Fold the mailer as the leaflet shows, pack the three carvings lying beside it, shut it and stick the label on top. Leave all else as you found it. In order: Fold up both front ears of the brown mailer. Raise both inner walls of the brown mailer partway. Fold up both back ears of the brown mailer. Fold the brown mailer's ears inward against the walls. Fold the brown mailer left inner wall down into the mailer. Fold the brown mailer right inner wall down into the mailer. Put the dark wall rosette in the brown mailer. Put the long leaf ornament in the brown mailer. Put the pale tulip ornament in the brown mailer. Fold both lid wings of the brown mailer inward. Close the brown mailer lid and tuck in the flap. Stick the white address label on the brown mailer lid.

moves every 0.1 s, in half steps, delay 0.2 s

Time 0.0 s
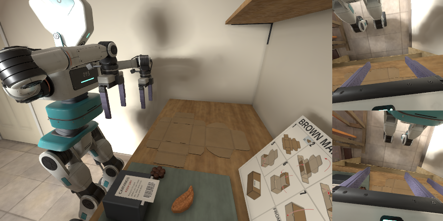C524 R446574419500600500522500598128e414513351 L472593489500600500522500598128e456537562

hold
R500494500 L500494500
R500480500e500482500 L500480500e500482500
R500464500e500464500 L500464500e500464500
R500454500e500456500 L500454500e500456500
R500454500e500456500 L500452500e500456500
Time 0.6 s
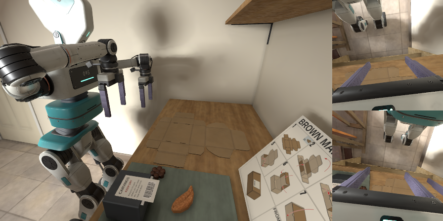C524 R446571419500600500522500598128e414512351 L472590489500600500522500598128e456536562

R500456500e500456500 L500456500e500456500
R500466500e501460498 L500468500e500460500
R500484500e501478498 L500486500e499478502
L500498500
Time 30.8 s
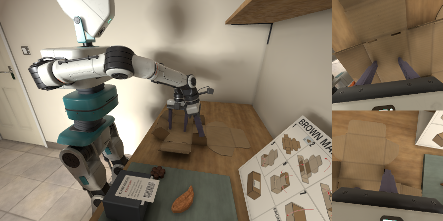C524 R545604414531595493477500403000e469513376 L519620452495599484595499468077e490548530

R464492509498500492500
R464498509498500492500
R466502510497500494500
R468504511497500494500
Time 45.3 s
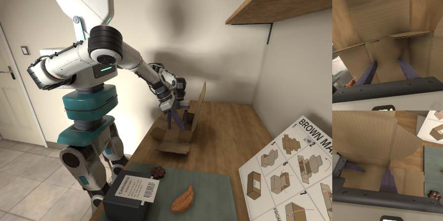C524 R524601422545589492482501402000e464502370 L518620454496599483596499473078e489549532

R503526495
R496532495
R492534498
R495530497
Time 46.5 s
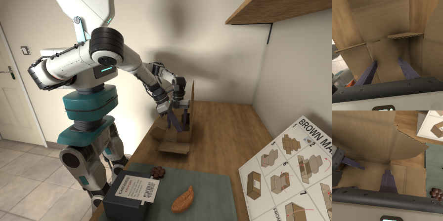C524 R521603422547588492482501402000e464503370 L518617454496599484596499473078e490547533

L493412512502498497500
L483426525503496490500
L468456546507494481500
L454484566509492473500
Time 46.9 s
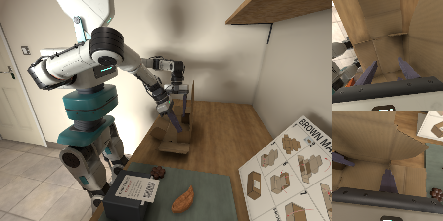C524 R521603422547588492482501402000e464503370 L516596456500599484596496474078e491538536

L446496575510490471500
L447504573512490472500
L464536560509492480500
L486564543505496491500
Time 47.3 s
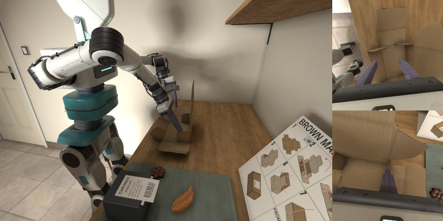C524 R521603422547588492482500402000e464503370 L506591470522597490595477480078e486534549

L507556523503498499500e488516516
L521532503
L536506494503500506500
L546492490502500513500
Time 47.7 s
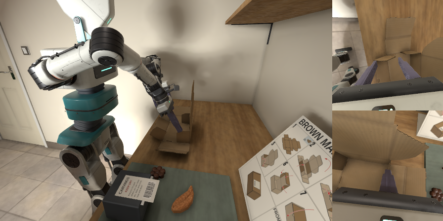C524 R521603422547588492482500402000e464503370 L503601478529595494594470482078e482537557

L551490488502500515500
L548500489502500515500
L547508491502500515500
L546514493502500515500
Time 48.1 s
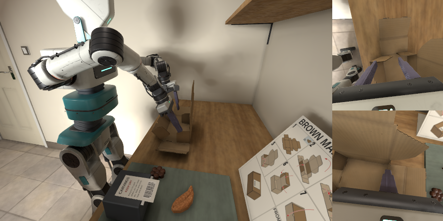C524 R521603422547588492482500402000e464503370 L512599476519598497596480481079e484535553

L544518493502500515500
L541522494504500514500
L541524494503500511500
L536526494502500508491
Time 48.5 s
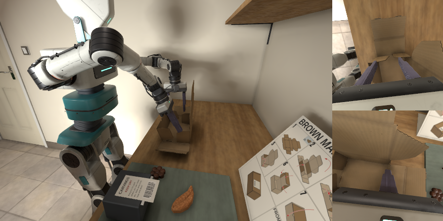C524 R521603422547588492482501402000e464503370 L520600474506600499598494481078e488535546

L528524496
L518522497500500500484
L513522498
L507524500
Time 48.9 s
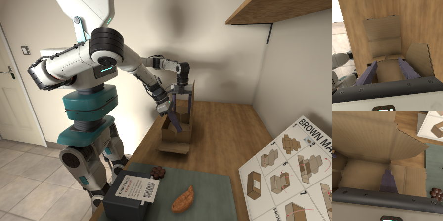C524 R521603422547588492482501402000e464503370 L527602473500600500598500481078e490536539

hold
L504522500
hold
hold
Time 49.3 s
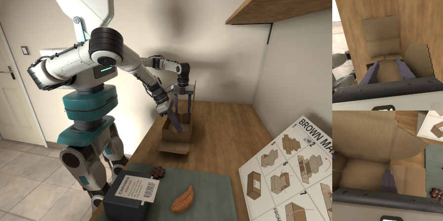C524 R521603422547588492482501402000e464503370 L528602473502600500598498481063e490536538

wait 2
R500510496499502506515
R500494496499502506530
R504478498501500503500e492480498
R503470499501500503528
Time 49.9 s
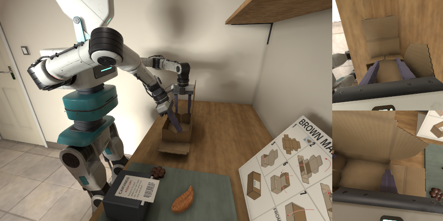C524 R520603422546588491482500402000e464503370 L528602473502600500598498481063e490536538

R490494501502502515500
R483526501505504524500
R487554502505502519500
R495572501503500511500
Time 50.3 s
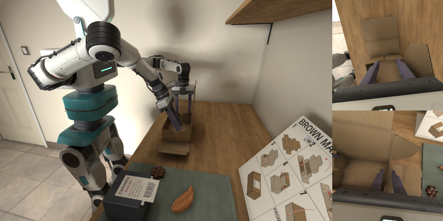C524 R519599422541591492481500402030e463500370 L529602473503600500598498481062e490536538

R500580500
R503574499500500500484
R503550499
R503522499
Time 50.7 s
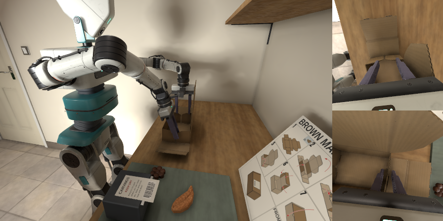C524 R517613422532595494480500402028e466509370 L529602473503600500598497481062e490536538

R502506501500500500500
R502506501
hold
R502506501502500501488
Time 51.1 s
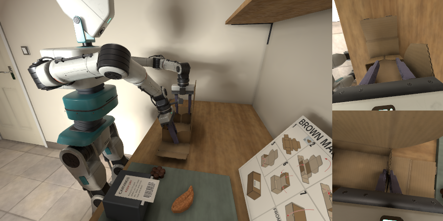C524 R517619422532594493480500402012e467513371 L529602473503600500598497481062e490536538

hold
hold
hold
R502506501
hold
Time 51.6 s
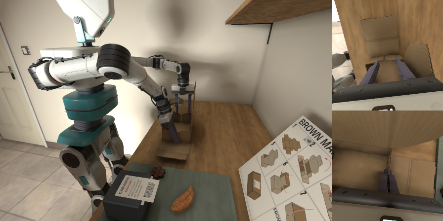C524 R517619422532594493480500402003e467513372 L529602473503600500598497481062e490536538

hold
R503510499 L496508502
R503514499 L497494505501504503497
R501516498 L499476521498520496500
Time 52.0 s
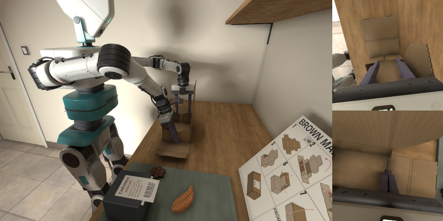C524 R517619422532594493480500402003e467513372 L529602473503600500598497481062e490536538

L504464537493536489493
L512472551491548483500e470486575
L517486554491556481497e461488582
L518490555490558478500
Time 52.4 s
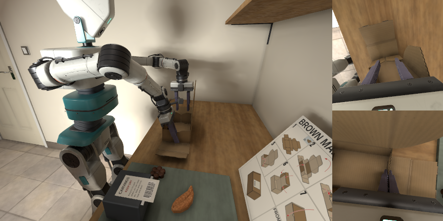C524 R517619422532594494480500402003e467513371 L528598477507600497594493468055e488534545

L517490557490560478491
L516494559491560481500
L513504561492562486485
L512510563497564489500
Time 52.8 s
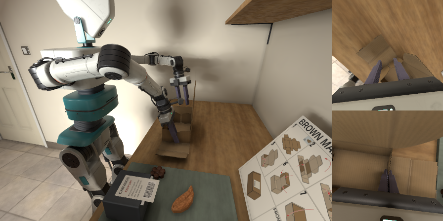C524 R517619422532594494480500402003e467513371 L532594490520597484569475432043e478533563

L510514566499564490486
L507516567500564493500
L506518569500564493486
L506516569500564493500
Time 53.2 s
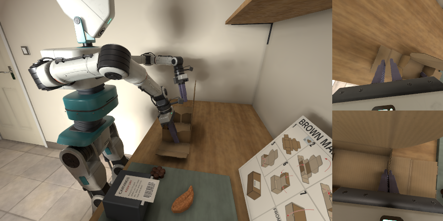C524 R517619422532594494480500402003e467513371 L534595504518594471528467410014e467534574

L505516566500560493500
L504510540499538495500e499496502
hold
L503502499501502498500
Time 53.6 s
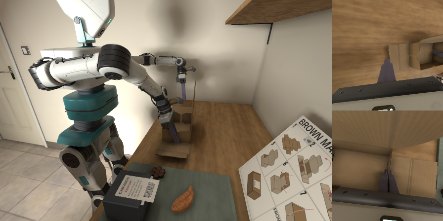C524 R517619422532594494480500402003e467513371 L535599519507593464483466408000e464536577

hold
L503508499
L503536499
L502568497497500501500
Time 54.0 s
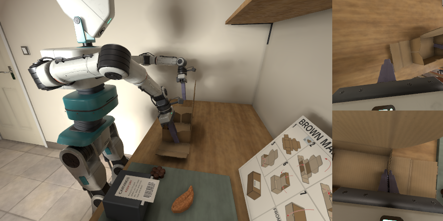C524 R517619422532594494480500402003e467513371 L535599520506593463476466409000e463535578

L501584494496500502500
L502578489496500500500
L497546466494502487500
L492510442491502476500
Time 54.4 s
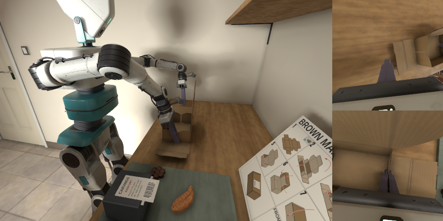C524 R517619422532594493480500402003e467513371 L535611520505592462477464410000e464539576

L489480436490500473500
L491462441491500476500
L492452447492502482500
L492448451495502485500
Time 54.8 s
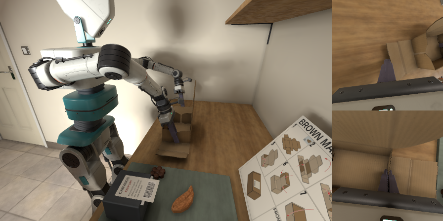C524 R517619422532594493480500402003e467513371 L534615510518588456471463412000e460541579

L492450451497500489500e501484503
L492452447497500494515
L492460439498502496500
L492468439498502499540
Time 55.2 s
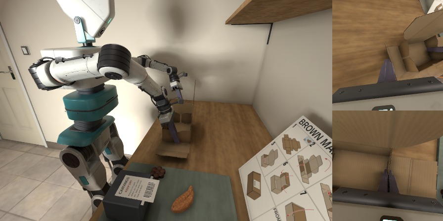C524 R517619422533594494480500402003e467513371 L531604499529584453466463413000e458538581

L494478436497502501540
L498490433497502501540
L496506432499500502540
L492520435502500501527
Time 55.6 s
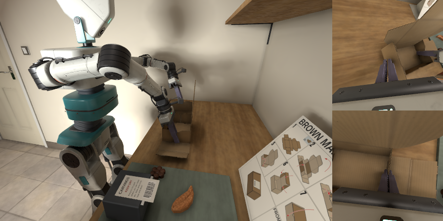C524 R517619422533594493480500402003e467513371 L529595486530582452465463414016e463538578

L487536443507498500500
L486544450514494496490
L488552470528486496500
L492556493541480494475e553506429
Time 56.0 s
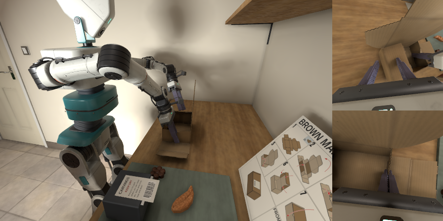C524 R517619422533594494480500402003e467513371 L527599473530583453465464413064e471541570

L499560509545480492500e549508425
L495570504538484495496
L500552504522490499500
hold
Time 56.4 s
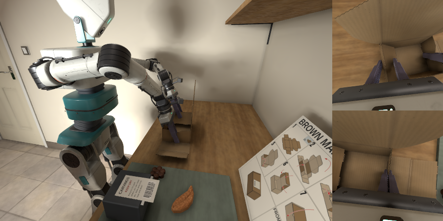C524 R517619422533594493480500402003e467513371 L526609470540590481476490403040e481544556

hold
hold
hold
L503498518501500505497
